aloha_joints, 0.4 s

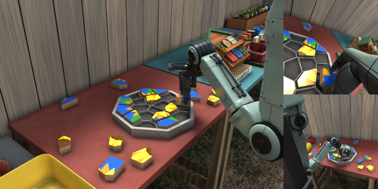R joints 25 -13 132 -15 -85 22, 412 -197 89, 1 0 -100, 63 -78 1, 28, tips 19 23 148, 20 86 150, 8 54 76, -13 52 67. Torso joints 727. Base. Camera -37 667 606, 54 -70 -47, -79 -61 0
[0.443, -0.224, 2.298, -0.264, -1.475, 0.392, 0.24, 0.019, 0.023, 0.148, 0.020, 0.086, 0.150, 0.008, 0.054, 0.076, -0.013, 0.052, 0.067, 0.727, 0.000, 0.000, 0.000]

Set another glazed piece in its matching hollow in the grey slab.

[0.432, -0.223, 2.280, -0.277, -1.466, 0.416, 0.11, 0.019, 0.042, 0.145, 0.023, 0.069, 0.146, 0.008, 0.053, 0.076, -0.013, 0.052, 0.067, 0.728, 0.000, 0.000, 0.000]
